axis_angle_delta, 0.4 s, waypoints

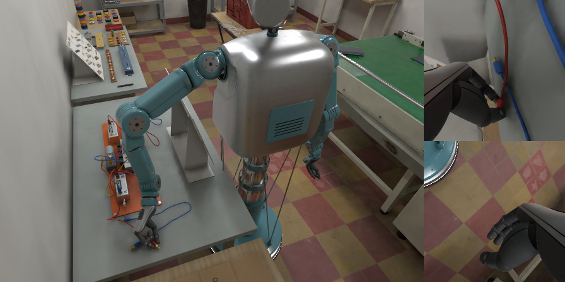R -22 -415 569, -68 -22 -70, 73 -11 -67, 25, tips 15 27 124, 21 67 125, 4 67 126. L -235 547 813, -62 -29 -73, 51 -86 -9, 2, tips 13 -33 124, 16 -56 126, 6 -44 72. Base. Camera -797 554 1795, 69 -28 -67, -36 -93 2

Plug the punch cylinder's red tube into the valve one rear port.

right position: 0.0 0.0 0.0; gripper: 2.5; thumb: 0.0 0.0 0.0; index: 0.0 0.0 0.0; middle: 0.0 0.0 -0.1
left position: 0.0 -0.1 3.5; rotation: -0.20 -0.94 0.26 0.2; gripper: 0.0; thumb: 0.2 -0.8 -0.2; index: 0.2 1.0 -0.3; middle: 0.0 0.0 -0.5
base: 0.0 0.0 0.0
